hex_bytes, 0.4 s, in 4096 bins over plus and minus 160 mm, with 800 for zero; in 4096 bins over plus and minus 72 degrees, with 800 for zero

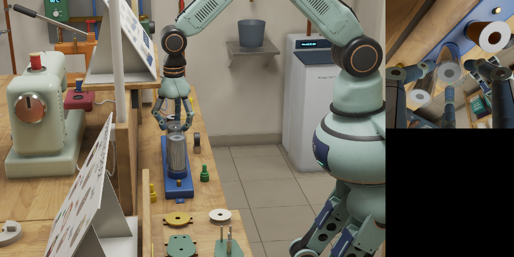R -63 622 1592, 0 100 0, 93 1 37, 54, tips 0 -36 146, 30 17 146, -30 17 146. Base. Camera 747, -1 37 93, 100 2 0

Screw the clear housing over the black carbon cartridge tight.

7FC7FF80080080080085B80078280F88184880F78584F80F800800800
